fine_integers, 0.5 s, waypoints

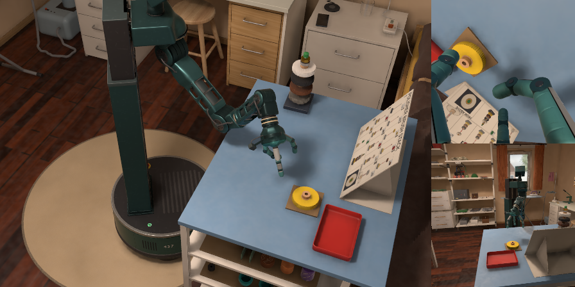R 430 -440 129, 24 -17 -96, 11 98 -14, 88, tips 0 -76 152, -6 -3 130, -64 37 153. Base. Camera 2 -1736 1545, 10 70 -70, 99 -14 1
43042,-43997,12871,1362,28810,-2290,8799,0,-7619,15249,-571,-330,13042,-6418,3705,15281,0,0,0

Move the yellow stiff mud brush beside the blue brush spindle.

50205,-52119,10101,1369,28800,-2301,9922,0,-7604,15223,-1889,-1133,10377,-6395,3761,15196,-7,0,5
